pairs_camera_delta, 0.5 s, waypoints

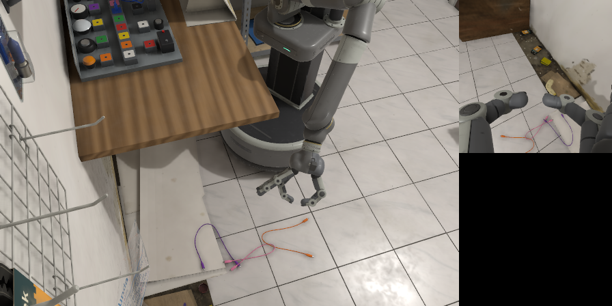R 218 163 1289, -24 97 9, -97 -24 3, 22, tips 0 -24 158, 30 124 157, 0 21 160, -30 125 157. Base. Camera 1806, 3 -57 -82

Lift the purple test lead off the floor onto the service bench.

position x=-4 y=+70 z=+99 grip=+1 thumb thumb_x=+0 thumb_y=+0 thumb_z=+0 index index_x=+0 index_y=+0 index_z=+0 middle middle_x=+0 middle_y=+0 middle_z=+0 ring ring_x=+0 ring_y=-1 ring_z=+0 | base forward=+0 left=+0 turn_left=+0.0
